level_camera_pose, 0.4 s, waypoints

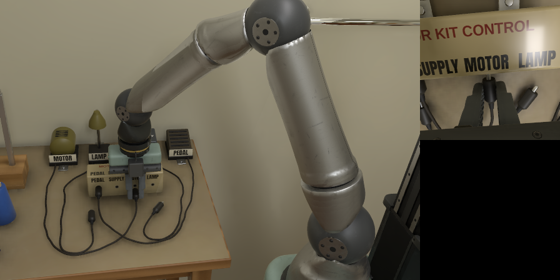R -120 667 817, 0 100 0, 98 0 20, 14. Camera 701, 4 53 85, 100 -8 0
R470667454500600500598500520014

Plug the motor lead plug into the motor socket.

R470667455499600504598500520000
